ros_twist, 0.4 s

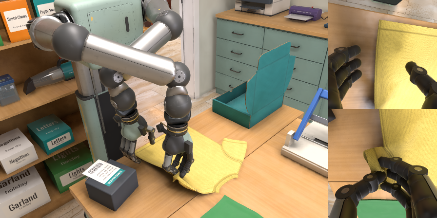R 621 -135 70, 0 -9 -100, -1 100 -9, 0, tips 0 -4 141, 23 2 144, 0 13 147, -23 2 144. L 446 -138 55, 0 19 -98, -9 98 19, 72, tips 0 48 145, 23 -42 146, 0 -42 146, -23 -42 146. Base. Camera 1128 -559 706, -67 52 -52, 65 76 -7

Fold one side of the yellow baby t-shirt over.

right_twist: {linear: {x: 0.000, y: 0.000, z: 0.000}, angular: {x: 0.00, y: 0.00, z: 0.00}}
right_gripper: {position: 0.000}
right_thumb: {thumb_x: 0.000, thumb_y: 0.000, thumb_z: 0.000}
right_index: {index_x: 0.000, index_y: 0.000, index_z: 0.000}
right_middle: {middle_x: 0.000, middle_y: 0.000, middle_z: 0.000}
right_ring: {ring_x: 0.000, ring_y: 0.000, ring_z: 0.000}
left_twist: {linear: {x: -0.001, y: 0.001, z: -0.013}, angular: {x: 0.00, y: 0.00, z: 0.00}}
left_gripper: {position: 0.057}
left_thumb: {thumb_x: 0.000, thumb_y: -0.017, thumb_z: 0.001}
left_index: {index_x: 0.000, index_y: 0.015, index_z: 0.000}
left_middle: {middle_x: 0.000, middle_y: 0.015, middle_z: 0.000}
left_ring: {ring_x: 0.000, ring_y: 0.015, ring_z: 0.000}
cmd_vel: {linear: {x: 0.000, y: 0.000}, angular: {z: 0.000}}
